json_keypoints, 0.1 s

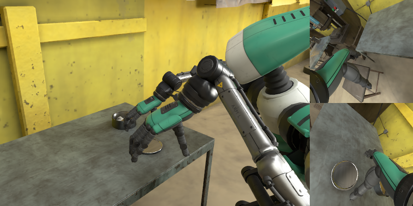R 558 -259 681, 5 -7 -100, 95 31 3, 96, tips 16 -29 114, 21 122 114, 4 122 115, -12 123 111, -29 119 91. L 523 180 847, 0 0 -100, -100 0 0, 96, tips 15 12 123, 21 -106 124, 4 -106 125, -13 -107 122, -28 -104 102. Camera 563 713 1185, -4 -93 -37, -100 3 2
{"right": {"points": [551.4, -250.5, 800.9, 502.8, -276.6, 679.5, 612.9, -240.5, 683.1], "thumb": [15.5, -28.7, 113.5], "index": [20.8, 122.1, 114.0], "middle": [4.0, 122.4, 114.8], "ring": [-12.5, 123.2, 111.2], "little": [-28.7, 118.7, 90.6]}, "left": {"points": [523.2, 179.4, 967.0, 465.0, 179.6, 847.1, 581.0, 179.7, 846.9], "thumb": [15.1, 12.0, 123.1], "index": [21.1, -105.7, 124.2], "middle": [4.0, -106.2, 125.3], "ring": [-12.5, -106.9, 121.6], "little": [-28.1, -104.4, 102.2]}}

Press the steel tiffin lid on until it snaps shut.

{"right": {"points": [545.8, -237.3, 769.7, 495.4, -263.1, 649.0, 603.2, -220.4, 650.6], "thumb": [15.4, -29.0, 113.4], "index": [20.8, 122.0, 114.1], "middle": [4.0, 122.1, 115.5], "ring": [-12.6, 123.4, 110.8], "little": [-29.0, 118.4, 90.8]}, "left": {"points": [523.2, 179.3, 967.0, 465.0, 179.5, 847.1, 581.0, 179.7, 846.9]}}
